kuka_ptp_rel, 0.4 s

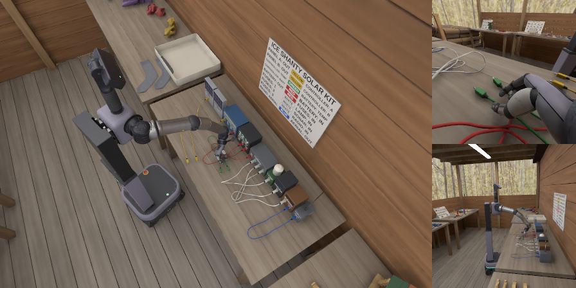R joints 84 25 6 46 131 81 27, 399 -464 821, -10 -69 -72, -99 14 0, 8, tips 13 24 104, 13 54 105, 5 36 62, -8 33 55. Torso joints 833. Base. Camera -215 -951 2340, 38 35 -86, 69 -72 1

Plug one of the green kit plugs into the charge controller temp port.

PTP_REL {A1 -0.64, A2 -0.05, A3 0.27, A4 -0.93, A5 0.03, A6 0.23, A7 -0.29}
GRIP(2.1)
SET_thumb({thumb_x 0.0, thumb_y -1.0, thumb_z 1.5})
SET_index({index_x 0.0, index_y 0.4, index_z 1.5})
SET_middle({middle_x 0.3, middle_y 0.1, middle_z 1.3})
SET_ring({ring_x 0.0, ring_y 0.0, ring_z 0.8})
